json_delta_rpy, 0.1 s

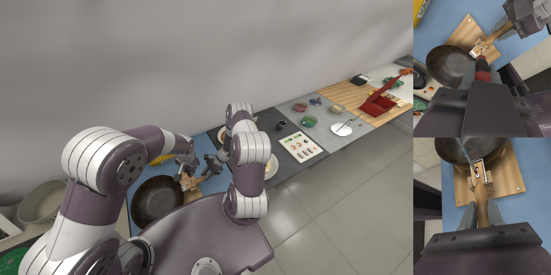R 301 -151 112, -10 68 -72, 99 1 -14, 27. L 298 -72 269, 0 0 -100, -78 -63 0, 30. Base. Camera 11 -33 892, 56 -25 -79, -41 -91 0

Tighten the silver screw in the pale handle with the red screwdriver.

{"right": {"grip": 0.18}, "left": {"position": {"x": 1.6, "y": 0.6, "z": 0.0}, "rotation": {"roll": 0.1, "pitch": 0.1, "yaw": 12.6}, "grip": 0.22}}
